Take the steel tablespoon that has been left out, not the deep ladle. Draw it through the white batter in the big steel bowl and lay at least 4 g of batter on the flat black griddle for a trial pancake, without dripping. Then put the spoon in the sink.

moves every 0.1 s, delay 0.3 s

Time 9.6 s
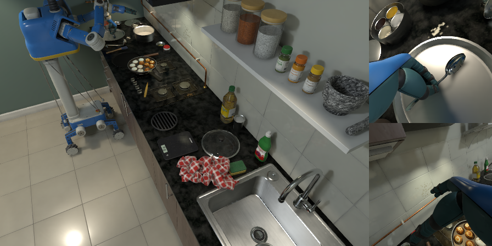C545 R394689734551549571584490446096t515488623i521606624m504606625e351701638 L313791855468591474417460462000t516460623i520448624m505448624e229759846

L534479484501533499500
L534479483501533499500
L534479483500532498500
L534479483501532498500
L533479484501532498500
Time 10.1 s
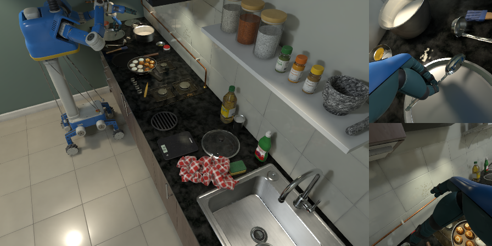C545 R394689735551549571584490446096t515488623i521606624m504606625e351701638 L326783851461592490408461498000t516460623i520448624m505448624e246752850

L532479484502533498500t500485494
L532481484502533497500
L531482484504532496500
L530484485505531494500
L529486485507530492500
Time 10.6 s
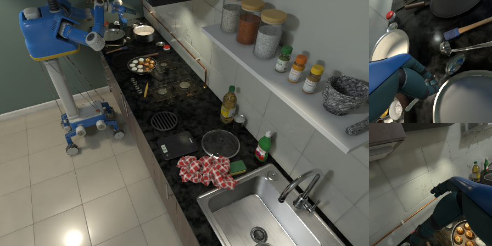C545 R394689734551549571584490446096t515488623i521606624m504606625e351701638 L345772843465593516423462552000t516460623i520448624m505448624e268743849

L528488485508530491500
L528490486509529490500
L527491487509529489500
L527492487509529487500
L527491487509530487500
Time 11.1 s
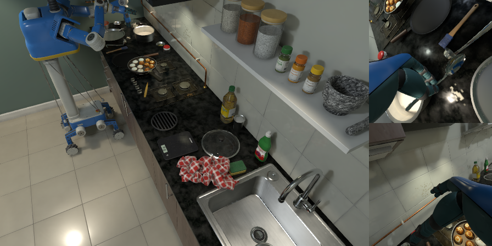C545 R394689734551549571584490446096t515488623i521606624m504606625e351701638 L362765837490592538457461582000t515460623i520448624m505448624e283735844

L527492488510530488500
L527492488510529488500
L526493488509528488500
L526493489509528488500
L523493492508525489500
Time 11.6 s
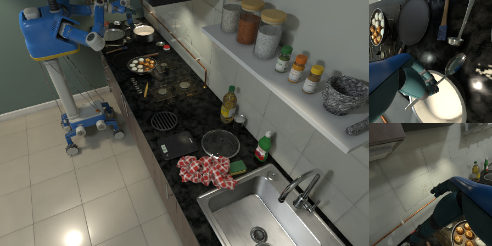C545 R394689734551549571584490446096t515488623i521606624m504606625e351701638 L379761831531582548494452587000t515460623i520448624m505448624e289731840

L519494493507522491500
L515495494506517493500
L512495495505514494500
L508497497503509496500
L503498499501505498500
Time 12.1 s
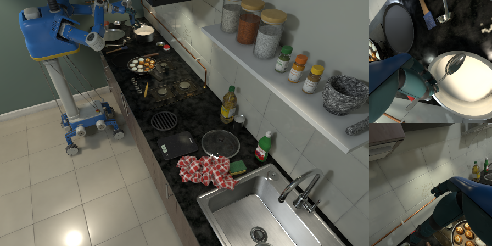C545 R394689734551549571584490446096t515488623i521606624m504606625e351701638 L392758826562568539519439577000t515460623i520448624m505448624e293729837

L499498500
hold
hold
hold
hold
